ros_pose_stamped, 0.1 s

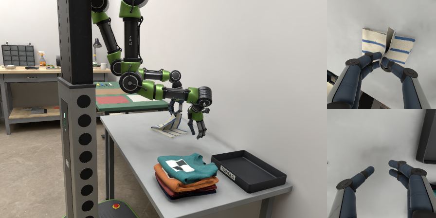R 398 -335 908, 18 0 -98, -3 -100 -1, 32, tips 0 -25 145, 12 24 146, -12 24 146. L 493 -6 920, -6 24 -97, 22 -95 -24, 0, tips 0 7 143, 12 -8 145, -12 -8 145. Base. Camera -447 -1231 1372, 55 79 -27, 83 -56 5
right_pose: {position: {x: 0.3984, y: -0.3349, z: 0.9077}, orientation: {x: -0.996, y: 0.015, z: -0.088, w: 0.004}}
right_gripper: {position: 0.0318}
right_thumb: {thumb_x: 0.0000, thumb_y: -0.0249, thumb_z: 0.1451}
right_index: {index_x: 0.0115, index_y: 0.0240, index_z: 0.1463}
right_middle: {middle_x: -0.0115, middle_y: 0.0240, middle_z: 0.1465}
left_pose: {position: {x: 0.4930, y: -0.0064, z: 0.9203}, orientation: {x: -0.986, y: -0.111, z: 0.016, w: 0.121}}
left_gripper: {position: 0.0000}
left_thumb: {thumb_x: 0.0000, thumb_y: 0.0065, thumb_z: 0.1428}
left_index: {index_x: 0.0115, index_y: -0.0077, index_z: 0.1447}
left_middle: {middle_x: -0.0115, middle_y: -0.0075, middle_z: 0.1449}
base: {forward: 0.0000, left: 0.0000, turn_left: 0.000}

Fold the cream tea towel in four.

right_pose: {position: {x: 0.3982, y: -0.3348, z: 0.9078}, orientation: {x: -0.996, y: 0.015, z: -0.088, w: 0.004}}
right_gripper: {position: 0.0320}
right_thumb: {thumb_x: 0.0000, thumb_y: -0.0243, thumb_z: 0.1452}
right_index: {index_x: 0.0115, index_y: 0.0234, index_z: 0.1463}
right_middle: {middle_x: -0.0115, middle_y: 0.0236, middle_z: 0.1465}
left_pose: {position: {x: 0.4933, y: -0.0287, z: 0.8897}, orientation: {x: -0.983, y: -0.107, z: 0.018, w: 0.149}}
left_thumb: {thumb_x: 0.0000, thumb_y: 0.0019, thumb_z: 0.1408}
left_index: {index_x: 0.0115, index_y: -0.0041, index_z: 0.1433}
left_middle: {middle_x: -0.0115, middle_y: -0.0026, middle_z: 0.1429}
base: {forward: 0.0000, left: 0.0001, turn_left: 0.000}
